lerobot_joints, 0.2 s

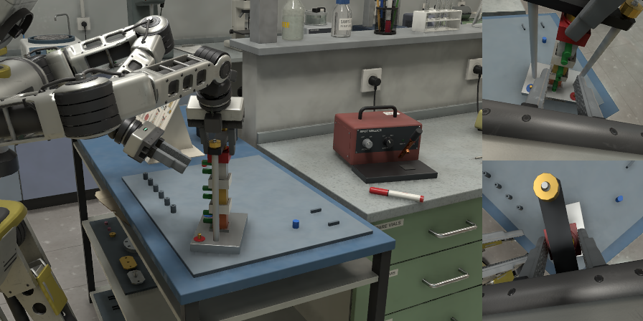R joints 101 11 -92 71 -70 74 -27, 503 62 222, 2 38 -92, 100 -6 0, 44. L joints 110 24 -120 139 -149 90 123, 420 69 181, 86 -6 -51, -6 -100 2, 36. Torso joints 431. Base. Camera 627 -1059 607, -6 94 -34, 100 7 0
{"right_j1.pos": 101.0, "right_j2.pos": 10.7, "right_j3.pos": -91.6, "right_j4.pos": 71.1, "right_j5.pos": -69.8, "right_j6.pos": 73.8, "right_j7.pos": -27.3, "right_grip.pos": 40, "left_j1.pos": 109.7, "left_j2.pos": 23.8, "left_j3.pos": -119.5, "left_j4.pos": 139.0, "left_j5.pos": -149.1, "left_j6.pos": 89.8, "left_j7.pos": 123.5, "left_grip.pos": 33, "t1.pos": 431.5, "forward.pos": 0.0, "left.pos": 0.0, "turn_left.pos": 0.0}

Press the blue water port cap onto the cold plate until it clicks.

{"right_j1.pos": 101.2, "right_j2.pos": 10.4, "right_j3.pos": -91.6, "right_j4.pos": 70.9, "right_j5.pos": -69.7, "right_j6.pos": 74.4, "right_j7.pos": -27.6, "right_grip.pos": 52, "left_j1.pos": 111.6, "left_j2.pos": 26.1, "left_j3.pos": -118.4, "left_j4.pos": 139.3, "left_j5.pos": -146.8, "left_j6.pos": 88.4, "left_j7.pos": 121.5, "left_grip.pos": 33, "t1.pos": 431.2, "forward.pos": 0.0, "left.pos": -0.1, "turn_left.pos": 0.0}
